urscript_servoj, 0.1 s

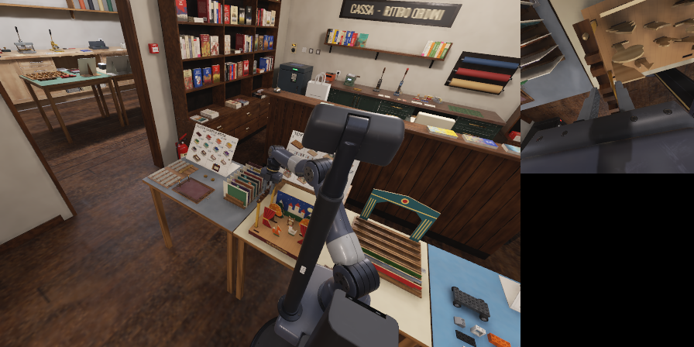R joints -53 57 45 10 85 54, 386 488 215, -21 0 -98, -4 -100 1, 30. Torso joints 582. Base. Camera -453 137 972, 73 36 -58, 49 -87 9
servoj([-0.9168, 0.9959, 0.7876, 0.1720, 1.4853, 0.9340])
rq_move(185)
set_torso([0.582])
set_base([0.000, 0.000, 0.0000])

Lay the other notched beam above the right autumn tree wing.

servoj([-0.9158, 0.9955, 0.7819, 0.1717, 1.4909, 0.9341])
set_base([0.000, 0.000, 0.0001])
